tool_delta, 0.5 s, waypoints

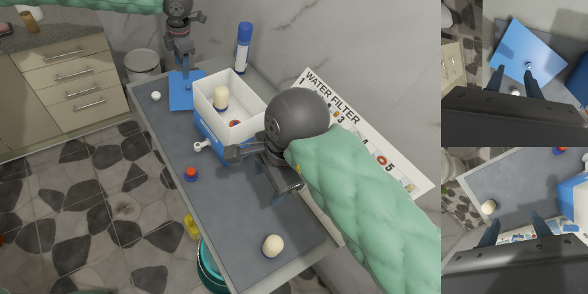R 121 491 248, 0 100 1, -37 -1 93, 63. L -94 577 715, 0 100 0, 48 0 -88, 42. Camera 664, 4 82 57, 100 -5 0

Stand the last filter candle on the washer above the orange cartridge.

R504410547501500478500 L499500499500500500500
